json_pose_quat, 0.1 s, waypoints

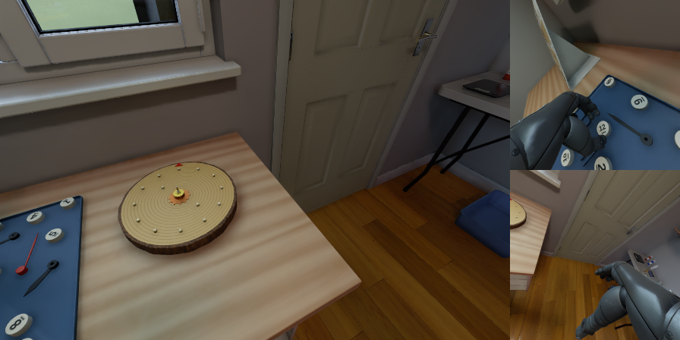R 299 -378 362, 1 0 -100, 100 0 1, 96, tips 15 -12 123, 21 106 124, 4 106 125, -13 107 122, -28 104 102. L 382 614 39, 0 0 -100, 24 -97 0, 38, tips 15 -21 124, 23 -74 125, 6 -73 125, -10 -40 66, -21 -39 60. Base. Head 3 29. Camera 184 5 465, 76 4 -65, 5 -100 -1
{"right": {"position": [0.299, -0.378, 0.362], "rotation": [0.001, 0.708, 0.707, 0.003], "gripper": 0.096, "thumb": [0.015, -0.012, 0.123], "index": [0.021, 0.106, 0.124], "middle": [0.004, 0.106, 0.125], "ring": [-0.013, 0.107, 0.122], "little": [-0.028, 0.104, 0.102]}, "left": {"position": [0.382, 0.614, 0.039], "rotation": [0.000, 0.993, 0.122, -0.001], "gripper": 0.038, "thumb": [0.015, -0.021, 0.124], "index": [0.023, -0.074, 0.125], "middle": [0.006, -0.073, 0.125], "ring": [-0.010, -0.040, 0.066], "little": [-0.021, -0.039, 0.060]}, "base": [0.000, 0.000, 0.000], "head": [0.052, 0.510]}

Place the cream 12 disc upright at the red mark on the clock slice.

{"right": {"rotation": [0.000, 0.707, 0.707, -0.001]}, "left": {"position": [0.383, 0.613, 0.039], "rotation": [0.002, 0.993, 0.120, -0.002], "thumb": [0.015, -0.020, 0.124], "ring": [-0.010, -0.041, 0.066], "little": [-0.021, -0.040, 0.060]}, "head": [0.067, 0.499]}
